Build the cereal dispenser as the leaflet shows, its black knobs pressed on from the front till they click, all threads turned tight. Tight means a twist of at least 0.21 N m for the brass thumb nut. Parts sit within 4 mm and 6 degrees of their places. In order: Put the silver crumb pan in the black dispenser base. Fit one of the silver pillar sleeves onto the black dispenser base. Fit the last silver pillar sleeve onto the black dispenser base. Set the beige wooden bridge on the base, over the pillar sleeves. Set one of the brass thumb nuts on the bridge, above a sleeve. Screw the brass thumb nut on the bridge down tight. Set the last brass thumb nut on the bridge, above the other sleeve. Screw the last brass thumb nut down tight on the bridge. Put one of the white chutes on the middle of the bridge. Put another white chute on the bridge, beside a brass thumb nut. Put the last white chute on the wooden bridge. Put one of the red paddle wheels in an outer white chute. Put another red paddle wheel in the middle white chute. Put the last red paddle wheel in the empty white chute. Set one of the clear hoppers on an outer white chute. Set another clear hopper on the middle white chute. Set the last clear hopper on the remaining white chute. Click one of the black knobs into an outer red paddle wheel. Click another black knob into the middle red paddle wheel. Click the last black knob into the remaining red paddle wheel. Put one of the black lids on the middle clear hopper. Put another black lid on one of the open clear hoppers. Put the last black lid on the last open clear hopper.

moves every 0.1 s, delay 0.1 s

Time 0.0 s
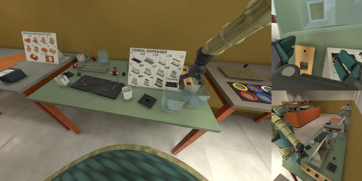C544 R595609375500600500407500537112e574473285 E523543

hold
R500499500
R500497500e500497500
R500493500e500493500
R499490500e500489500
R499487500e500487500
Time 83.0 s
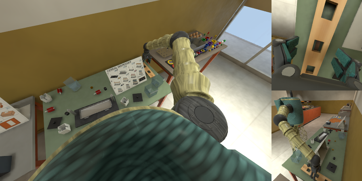C557 R532708487500600499411500454100e568582393 E466557

R496528502
R499522500501499500500
R500516499
R499508499
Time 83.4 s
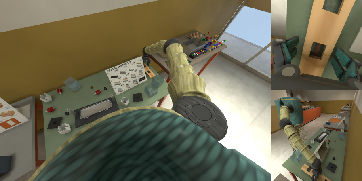C557 R531720487501600500412500453100e561592393 E466557

R498501500
hold
R500499499500500500462
hold
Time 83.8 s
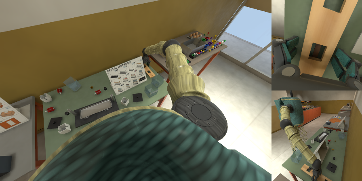C557 R531721487501600500412501453100e560594393 E466557

hold
hold
hold
hold
hold
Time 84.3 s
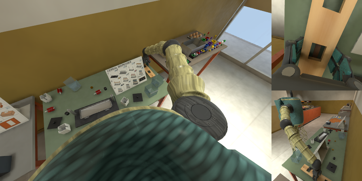C557 R531721487501600500412500453074e560594393 E466557

hold
R500485499
R500470499e515476501
R500454500500498500500e521467499
R500443499500496500500e523461499
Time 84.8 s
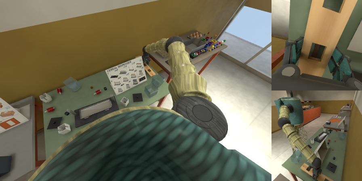C557 R531713487501600500412501453074e563589393 E466557

R500436500500493500500e524458497
R500435499499491500500
R500434499499490500500
R500434500500489500500e519466494
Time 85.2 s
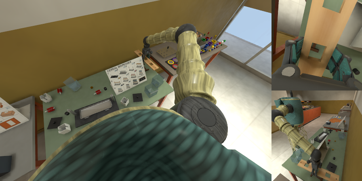C557 R531686487500600500418501443074e574572392 E466557

R500434500500488500500e520471492
R500434499500488500500
R499434499499487500500
R498435497499486500500
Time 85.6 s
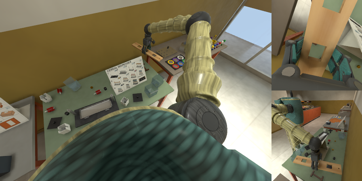C557 R531658487500600501430501429074e582557389 E466557

R490440488500486500500e516477490
R481448477500486500500e517479489
R472470464500485500500
R464492455499484500500
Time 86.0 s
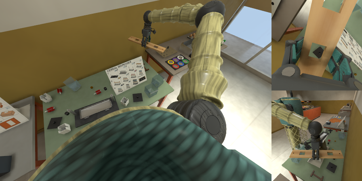C557 R525635481500600501447501415074e589546384 E466557

R460507451499484500500e506495496
R459511451499485500500e503498498
R460513450499485500500e499498500
R460512450499484500500e495496501
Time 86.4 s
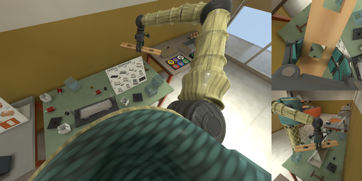C557 R509638459501600501468501405074e592543382 E466557

R460512451500485501500e491497503
R460512451499485501500e488497504
R460513450499485500500e486498505
R461513451500485500500e482497506
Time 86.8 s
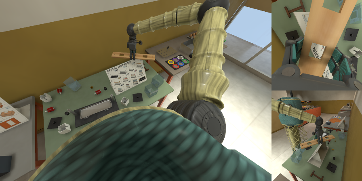C557 R491644438500600501491501400074e589541383 E466557

R460513451500486500500e477496507
R461513451499487500500e474497508
R460513450499487500500e471497508
R460513451499487501500e467498508
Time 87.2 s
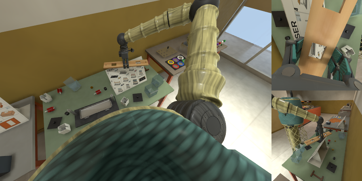C557 R474651417501600501513501401074e579540386 E466557

R461513452500488501500e464499508
R461512452500489500500e461498507
R461513451500490500500e458501507
R461513451500490500500
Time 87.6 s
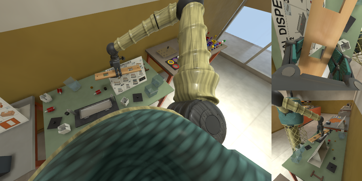C557 R457657396501600501530501405074e562538390 E466557

R460512452499493501500
R461513452499496500500e449502502
R461513453e450506501
R461513452e449507499
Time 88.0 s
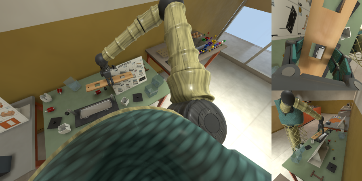C557 R439663374501600501539500408074e541539392 E466557

R462513452500500501500e448507496
R461513451e443507492
R461513452e444508490
R462513453e446510488
